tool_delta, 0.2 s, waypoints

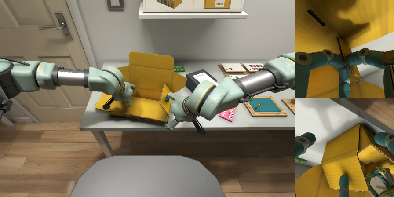R 108 441 330, -14 86 49, -99 -13 -6, 100, tips 0 -58 146, 51 29 147, -50 28 146. L -97 489 462, 12 86 50, -97 0 23, 1, tips 0 11 131, 5 -4 130, -6 -5 130. Base. Head 0 47. Camera 529, 0 73 68, 100 0 0

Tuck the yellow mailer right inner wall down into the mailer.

R499509510498493499484t500508500i489494500m511495500 L506501505500501500511t500482485i480513478m521513478 B500500500 E500500
